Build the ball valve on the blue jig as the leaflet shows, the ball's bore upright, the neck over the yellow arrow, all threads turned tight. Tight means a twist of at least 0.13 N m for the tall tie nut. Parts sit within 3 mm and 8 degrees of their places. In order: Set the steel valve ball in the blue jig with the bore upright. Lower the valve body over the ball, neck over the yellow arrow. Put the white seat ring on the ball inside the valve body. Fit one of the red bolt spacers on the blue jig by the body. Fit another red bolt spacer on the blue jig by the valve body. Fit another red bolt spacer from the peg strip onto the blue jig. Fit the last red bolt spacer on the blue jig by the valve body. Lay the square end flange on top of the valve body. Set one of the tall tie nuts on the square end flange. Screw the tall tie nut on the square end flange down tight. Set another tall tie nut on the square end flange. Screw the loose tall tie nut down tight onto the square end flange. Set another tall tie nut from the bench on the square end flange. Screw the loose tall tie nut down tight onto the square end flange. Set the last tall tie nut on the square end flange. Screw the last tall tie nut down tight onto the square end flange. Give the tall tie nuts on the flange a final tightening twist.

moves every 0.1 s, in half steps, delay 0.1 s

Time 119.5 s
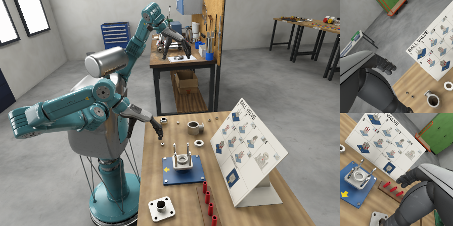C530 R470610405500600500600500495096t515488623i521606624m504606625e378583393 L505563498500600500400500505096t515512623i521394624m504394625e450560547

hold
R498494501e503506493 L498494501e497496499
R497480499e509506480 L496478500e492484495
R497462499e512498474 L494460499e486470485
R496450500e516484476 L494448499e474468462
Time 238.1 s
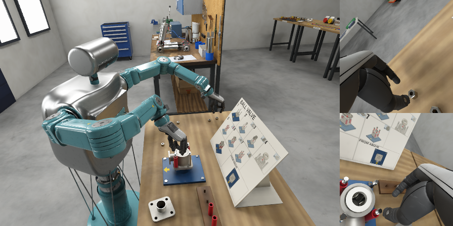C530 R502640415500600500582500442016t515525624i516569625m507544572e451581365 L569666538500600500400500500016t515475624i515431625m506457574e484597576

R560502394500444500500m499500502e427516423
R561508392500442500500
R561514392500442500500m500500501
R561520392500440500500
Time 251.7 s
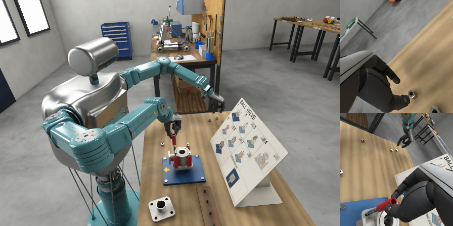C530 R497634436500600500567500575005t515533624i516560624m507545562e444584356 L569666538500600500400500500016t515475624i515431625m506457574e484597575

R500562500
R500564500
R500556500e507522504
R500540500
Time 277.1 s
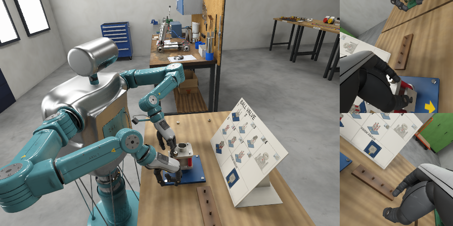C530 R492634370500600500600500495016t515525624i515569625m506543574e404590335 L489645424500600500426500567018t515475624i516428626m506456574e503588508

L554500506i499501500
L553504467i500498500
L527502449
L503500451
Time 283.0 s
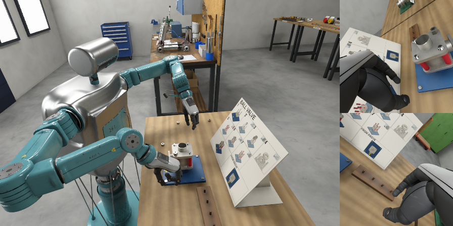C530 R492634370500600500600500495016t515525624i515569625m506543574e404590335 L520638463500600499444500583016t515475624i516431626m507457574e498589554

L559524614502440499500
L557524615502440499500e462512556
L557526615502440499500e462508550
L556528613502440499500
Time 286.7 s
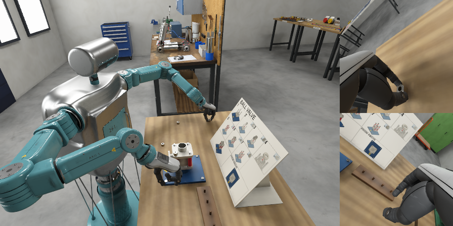C530 R492634370500600500600500495016t515525624i515569625m506543574e404590335 L555677532500600500408501461005t515469624i516441625m506456567e485605574

L477446448500506500500m500500497e507478494
L466442422500508500500e516476483
L459446404500510500500e528480467
L455452398501510502500m500499498e534484457
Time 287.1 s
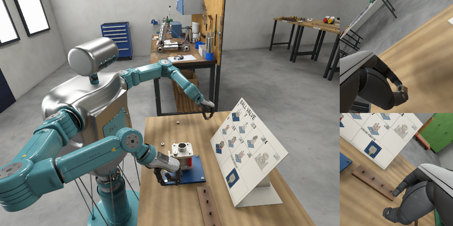C530 R492634370500600500600500495016t515525624i515569625m506543574e404590335 L550665519501600500406501466005t515469624i516441625m506456564e487601573

L455456396501510502500e537484448
L454460394500510500500e538482442
L452464393500510500500e539484431
L453464391501508502500e539484423
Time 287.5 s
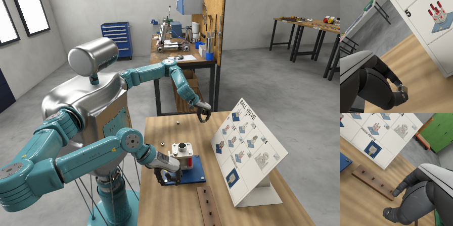C530 R492634370500600500600500495016t515525624i515569625m506543574e404590335 L540656497501600500404501473005t515469624i516441625m506455562e494597562

L453468391501510502500e537484415
L454470393500510500500e531484410
L452470393500510500500e525484404
L453470391498510501500e518482402
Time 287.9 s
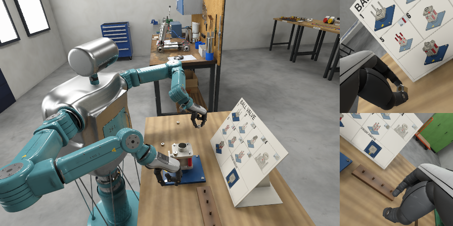C530 R492634370500600500600500495016t515525624i515569625m506543574e404590335 L531650477501600501402501479005t515469624i516441625m506455562e502594545

L453472391498510501500
L454474393500510500500
L452478395500510500500
L456482402500508500500e491486407
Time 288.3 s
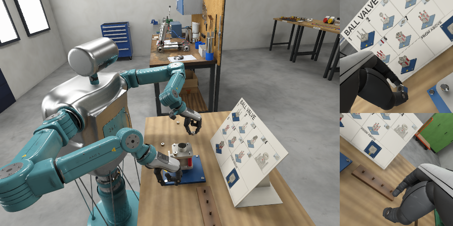C530 R492634370500600500600500495016t515525624i515569625m506543574e404590335 L520643451501600501401501487005t515469624i516441625m506455562e505591523

L466490424498506501500
L478496450498504501500
L490500478
hold
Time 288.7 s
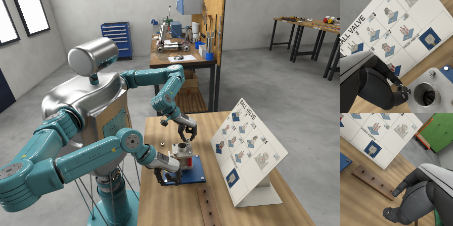C530 R492634370500600500600500495016t515525624i515569625m506543574e404590335 L513641437500600500400500491005t515469624i516441625m506455562e503589507

hold
hold
hold
L502504499
L502510499
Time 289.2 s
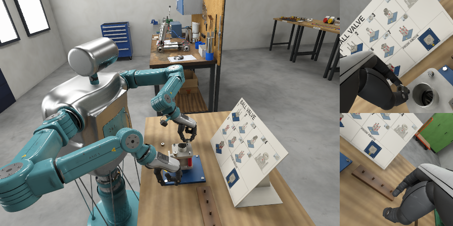C530 R492634370500600500600500495016t515525624i515569625m506543574e404590335 L513641437500600500400500491005t515469624i516441625m506455562e503589506

L502512501
L501512502
L500508500
L500502500502506499500
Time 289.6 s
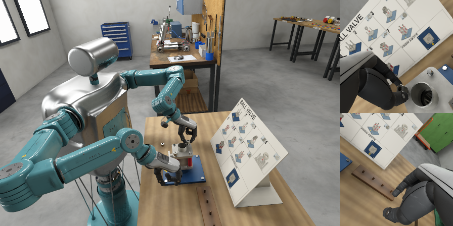C530 R492634370500600500600500495016t515525624i515569625m506543574e404590335 L514643437500600500400500491005t515469624i516441625m506455562e503591506

L499500498502532499500t502490497i501508498
L499500498500558500500
L500500500499572502500
L500500500501574502500e507498569
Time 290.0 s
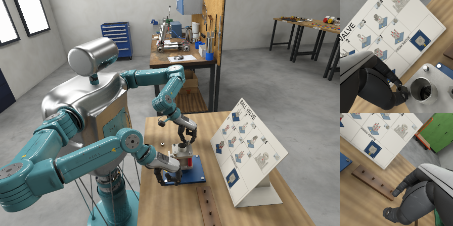C530 R492634370500600500600500495016t515525624i515569625m506543574e404590335 L514644437501600501401501513005t516468624i516441625m506455562e504591511

L499500498500574500500
L499500498500570500500t500493498i501507498
L499500498498544501500t500498499i500502499
Lt500501500i500499500
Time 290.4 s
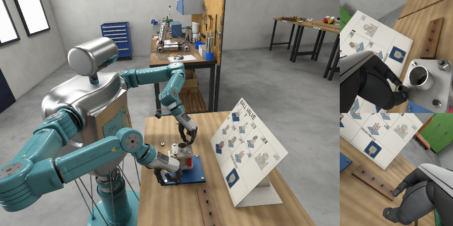C530 R492634370500600500600500495016t515525624i515569625m506543574e404590335 L514644437501600501421500561005t516468624i516441625m506455562e505592525

L500500500500502500500t500501500
L500500500t500501500i500498500
Lt500502500i499498500
Lt500506500i499493500m500500502
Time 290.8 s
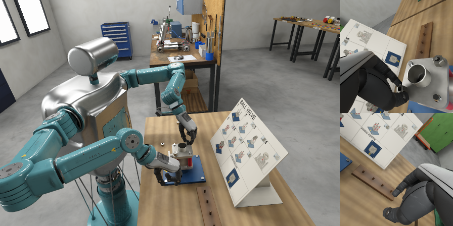C530 R492634370500600500600500495016t515525624i515569625m506543574e404590335 L514644437501600500426500567008t516470624i516439625m506455562e505592526

Lt500506500i500492500m500503504
Lt499504501i500494500m500500505
Lt499501501m500502505
Lm500500506
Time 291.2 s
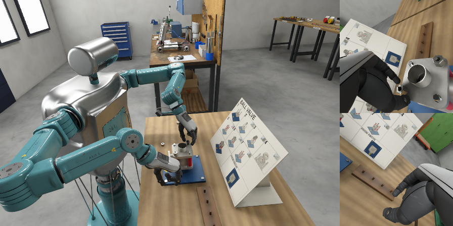C530 R492634370500600500600500495016t515525624i515569625m506543574e404590335 L514644437500600500425500567018t516476624i515431625m506456567e505592526

Lm500500502
Lm500500502
Lm500500502
hold
Lm500500502
L495500504m500500502
L487500512m500499502
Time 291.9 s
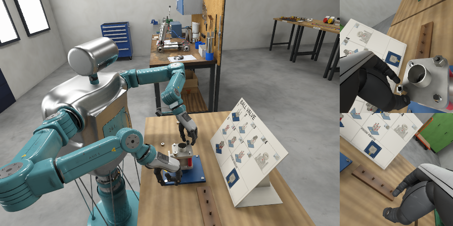C530 R492634370500600500600500495016t515525624i515569625m506543574e404590335 L514644437500600500425500567017t515476625i515430626m506457572e505592526

L479500514
L472500506
L465500508
L455500525i501506499e498490515
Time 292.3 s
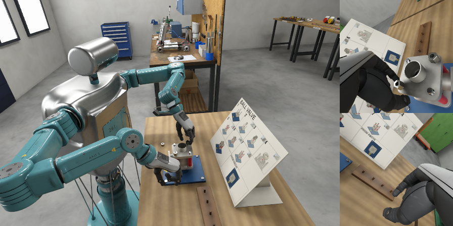C530 R492634370500600500600500495016t515525624i515569625m506543574e404590335 L510644438501600500425501566020t515476625i515426626m506457574e505592527

L472498543i501510499
L515498554i500512498
L543500529501500502500i500504500
L550506486i499500500
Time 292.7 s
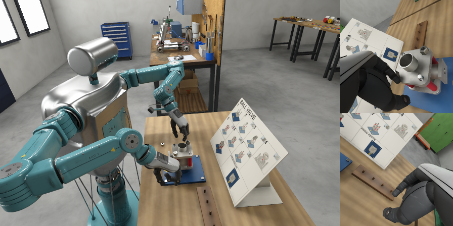C530 R492634370500600500600500495016t515525624i515569625m506543574e404590335 L506643446501600500426501567017t515476625i516432625m506456574e504591534

L532506460i499498501
L503502458
L481500470i500499500
L470500483
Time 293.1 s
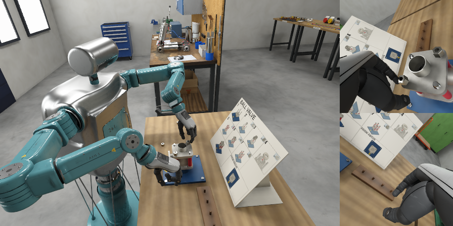C530 R492634370500600500600500495016t515525624i515569625m506543574e404590335 L513644441500600500426500567017t515476625i515431626m506456574e505593530

L461500501
L453498524i501506499e498490515
L471496543i501510499
L513496554i500512498
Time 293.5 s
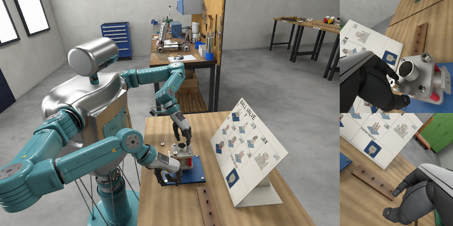C530 R492634370500600500600500495016t515525624i515569625m506543574e404590335 L505644439500600500426500567021t515476625i515423626m506456574e505592528

L543500529i500504499
L551506488i500499500
L533506462
L503502460
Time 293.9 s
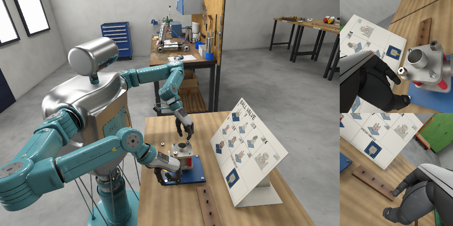C530 R492634370500600500600500495016t515525624i515569625m506543574e404590335 L511644445500600500426500567016t515476625i516433625m506456574e504592534

L479500470
L468500482
L461500501e500492492
L453498524e498488515
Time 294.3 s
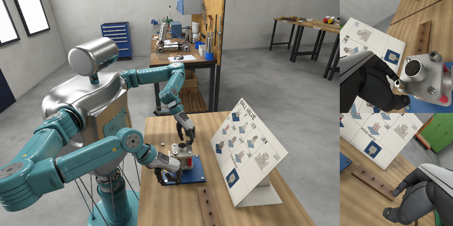C530 R493634370500600500600500495016t515525624i515569625m506543574e404590335 L511644439500600500425500566019t515476625i515427626m506456574e505593528

L473498545i500509499
L515496554i500510499
L542502530i500503500
L550504486i500499500
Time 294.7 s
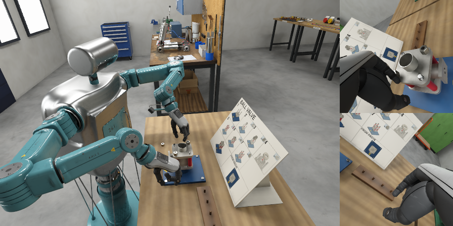C530 R492634370500600500600500495016t515525624i515569625m506543574e404590335 L506643446501600500426500567017t515476625i515432625m506456574e504591534

L531506462
L503502460
L481500470
L470500481
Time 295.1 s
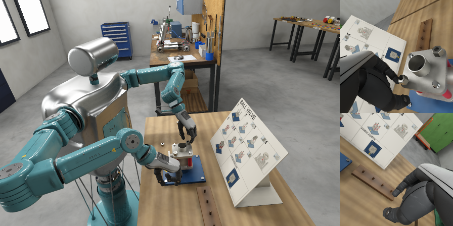C530 R492634370500600500600500495016t515525624i515569625m506543574e404590335 L513644441500600501426500567017t515476625i515431625m506456574e505593530

L461500501
L453498524i501506500e498490515
L471496543i501509499
L513496554i500511499
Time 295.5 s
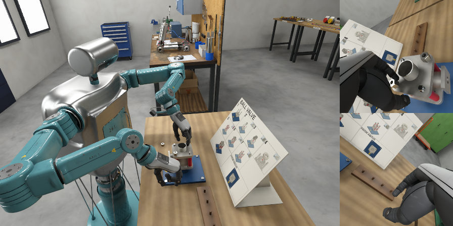C530 R492634370500600500600500495016t515525624i515569625m506543574e404590335 L505644440500600500426500567021t515476625i516424626m506456574e505592528

L543500529i499503499
L551506488i499499500
L531506462
L503502460
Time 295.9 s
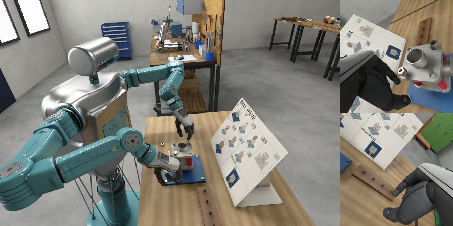C530 R492634370500600500600500495016t515525624i515569625m506543574e404590335 L512644445500600500426500567016t515476625i515433625m506456574e504593534

L481500470
L470500481
L461500501e500492492
L453498524i502505499e498488515
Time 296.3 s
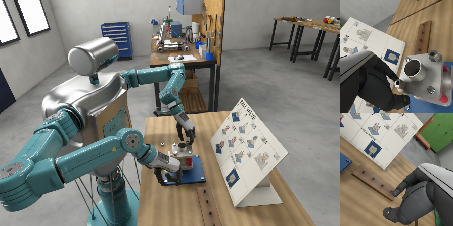C530 R493634370500600500600500495016t515525624i515569625m506543574e404590335 L510644439500600500425500567019t515476625i514426626m506456574e505593527

L471496545i502510499
L513496554i500512499
L543500529i499504500
L551506488i499499500
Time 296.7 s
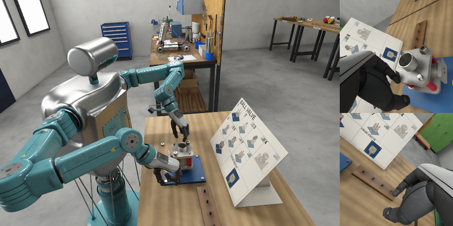C530 R492634370500600500600500495016t515525624i515569625m506543574e404590335 L506644445501600500426500567016t515476625i516432625m506456574e504592534

L531506462
L501502460i500498500
L481500470
L470500481
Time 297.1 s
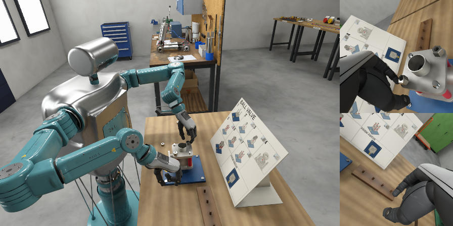C530 R492634370500600500600500495016t515525624i515569625m506543574e404590335 L513645441500600501426500567017t515476625i515431625m506456574e505593530

L461500501e500494492
L453498524i501506499e498490515
L473496545i501509499
L515496554i500510499
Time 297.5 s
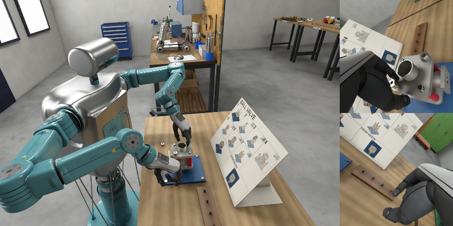C530 R492634370500600500600500495016t515525624i515569625m506543574e404590335 L505644439500600500426500567020t515476625i516424626m506456574e505592528

L542502530i500503500
L549506489i499499500
L531504462
L503502458
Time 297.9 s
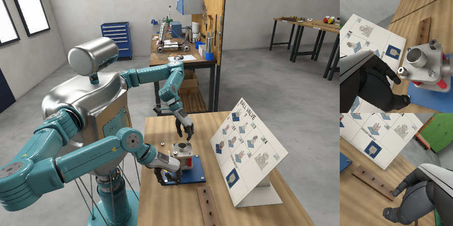C530 R492634370500600500600500495016t515525624i515569625m506543574e404590335 L511645445500600500426500567016t515476625i516433625m506456574e504593534

L481502470i500499500
L470500483
L461500501e500492494
L453498524i501506500e498488515
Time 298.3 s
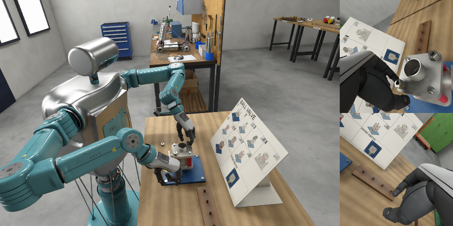C530 R493634370500600500600500495016t515525624i515569625m506543574e404590335 L511645439500600500425500567019t515476625i514427626m506456574e505593528

L471498543i501510499
L513496554i500512498
L545500529i500504499
L558504484i500499500
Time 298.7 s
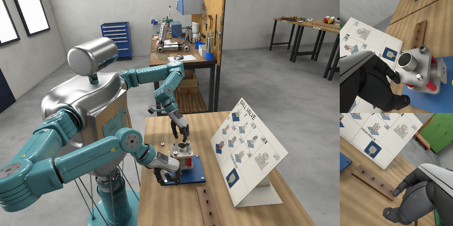C530 R492634370500600500600500495016t515525624i515569625m506543574e404590335 L506644445500600500426500567016t515476625i516432625m506456574e504592534

L542504455
L513502449
L496500462i499499500
L495500483
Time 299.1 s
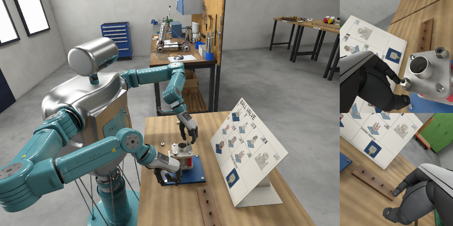C530 R492634370500600500600500495016t515525624i515569625m506543574e404590335 L514645439500600500426499567017t515476625i516432625m506456574e505593529

L499500496
Li500499500
hold
L499500504
L502500522e498492523
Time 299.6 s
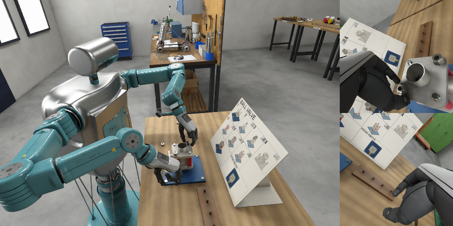C530 R492634370500600500600500495016t515525624i515569625m506543574e404590335 L513645437500600500426500567017t515476625i515431625m506456574e505593526

L502502537
L492500517
L482500486
L473500478
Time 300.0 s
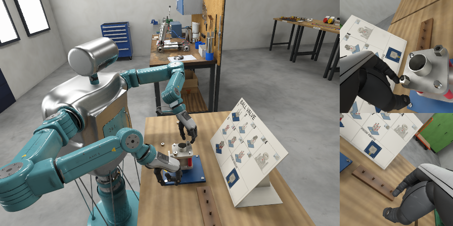C530 R492634370500600500600500495016t515525624i515569625m506543574e404590335 L513645441500600500426500567017t515476625i515431625m506456574e505592531

L466500489
L458498512i501505500
L458498535i501509500
L493498550i501513499
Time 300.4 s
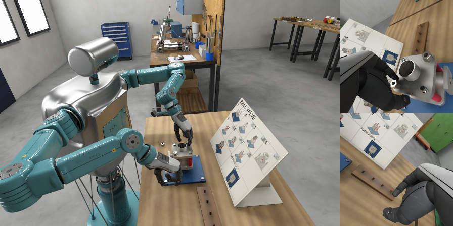C530 R493634370500600500600500495016t515525624i515569625m506543574e404590335 L507645439500600500426500567022t515476625i515421626m506456574e505592528

L533498545i500509499
L550502509i500501500
L544506471i499498500e503496481
L517504456i499497500e505494457
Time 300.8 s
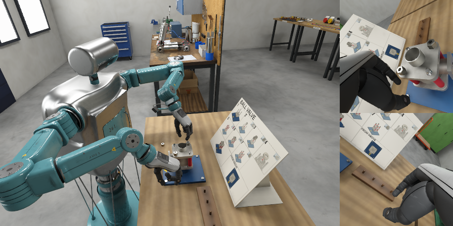C530 R492634370500600500600500495016t515525624i515569625m506543574e404590335 L510645446500600500426500567016t515476625i516434625m506456574e504593535

L492500463
L475500478
L464500491i501500500
L456498512i501504499
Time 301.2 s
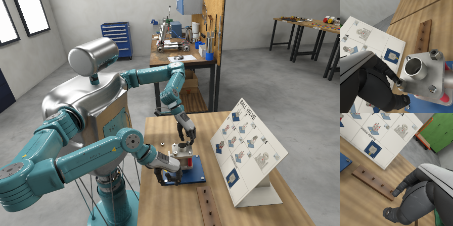C530 R493634370500600500600500495016t515525624i515569625m506543574e404590335 L512645439500600500425500567018t515476625i514429626m506456574e505592528

L455496533i502509499
L486496546i503516499
L522498548i502527498
L543500521i501535497
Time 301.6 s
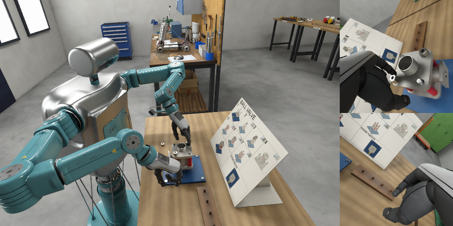C530 R493634369500600500600500495016t515525624i515569625m506543574e404590335 L506645442500600499426501567029t515476625i517406626m506456574e505592531

L548504485i500538495e502500479
L528502453i500512498e505494457
L505502449i498494502
L491498469i498489503
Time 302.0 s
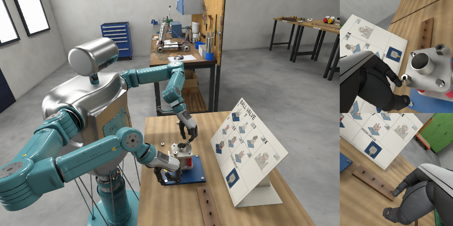C530 R492634370500600500600500495016t515525624i515569625m506543574e404590335 L515645441500600501426500567011t515476625i517442622m506456574e505592530

Li499490502
Li500495501
hold
Li500501500
